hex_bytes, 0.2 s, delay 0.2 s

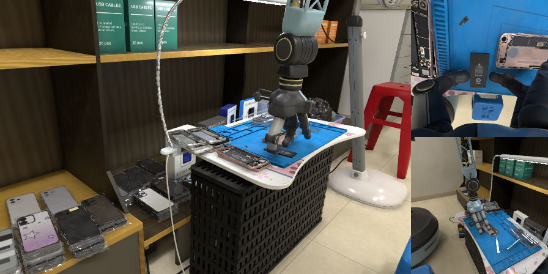R 226 325 817, -1 100 4, 61 -2 79, 38, tips 0 -32 158, 30 125 157, 0 30 160, -30 125 157. Camera 338, 1 34 94, 100 -3 0

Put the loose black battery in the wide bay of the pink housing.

7FC7FB812800800800BFF800800800800800800800800800800800800
